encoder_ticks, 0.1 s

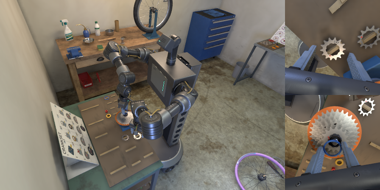R joints 116 -7 -105 103 -66 21 66, 415 46 1004, 0 -1 -100, 71 71 -1, 41. L joints 104 28 -116 135 -67 -5 56, 379 201 899, 0 -1 -100, 68 -74 0, 72. Torso joints 722. Base. Camera 674 812 1905, -34 -65 -68, -91 42 4
3367,1967,850,3224,1295,2287,2803,41,3228,2369,726,3582,1283,1993,2680,72,722,0,0,2048

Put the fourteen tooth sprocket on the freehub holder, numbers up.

3353,1950,844,3206,1299,2275,2802,29,3229,2369,726,3582,1283,1994,2681,72,722,0,0,2048
